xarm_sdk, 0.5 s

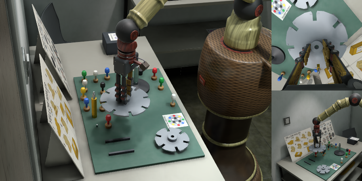R 670 241 193, 0 0 -100, 77 64 0, 36. Base. Camera 1054 1434 1146, -27 -76 -60, -95 31 4
arm.set_servo_cartesian([669.5, 241.2, 192.6, 179.9, 0.0, 129.6])
arm.set_gripper_position(233)
base.move(0.0, 0.0, 0.0)

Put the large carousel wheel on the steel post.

arm.set_servo_cartesian([608.4, 121.9, 206.8, 180.5, 0.0, 129.6])
arm.set_gripper_position(183)
base.move(0.1, 0.1, 0.0)
